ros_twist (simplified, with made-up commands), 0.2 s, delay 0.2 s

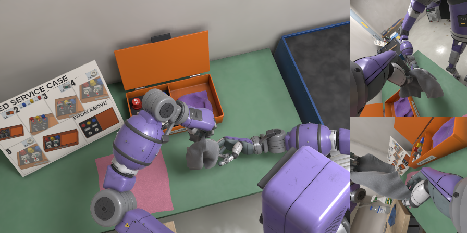R 377 10 111, -39 91 11, 87 41 -29, 28, tips 15 26 124, 24 68 126, 7 69 125, -10 40 66. L 421 54 282, -2 -5 -100, 31 95 -5, 0, tips 16 -43 122, 21 -57 125, 4 -55 125, -13 -52 122. Base. Camera 69 255 1300, 39 -13 -91, -38 -93 -3

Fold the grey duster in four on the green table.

right_twist: {linear: {x: 0.000, y: 0.000, z: 0.000}, angular: {x: 0.00, y: 0.00, z: 0.00}}
right_gripper: {position: 0.018}
right_thumb: {thumb_x: 0.000, thumb_y: 0.026, thumb_z: 0.000}
right_index: {index_x: 0.000, index_y: -0.029, index_z: -0.001}
right_middle: {middle_x: 0.000, middle_y: -0.022, middle_z: -0.002}
right_ring: {ring_x: 0.000, ring_y: 0.000, ring_z: 0.000}
left_twist: {linear: {x: 0.000, y: 0.000, z: 0.000}, angular: {x: 0.00, y: 0.00, z: 0.00}}
left_gripper: {position: 0.000}
left_thumb: {thumb_x: 0.000, thumb_y: 0.000, thumb_z: 0.000}
left_index: {index_x: 0.000, index_y: 0.000, index_z: 0.000}
left_middle: {middle_x: 0.000, middle_y: 0.000, middle_z: 0.000}
left_ring: {ring_x: 0.000, ring_y: 0.000, ring_z: 0.000}
cmd_vel: {linear: {x: 0.000, y: 0.000}, angular: {z: 0.00}}
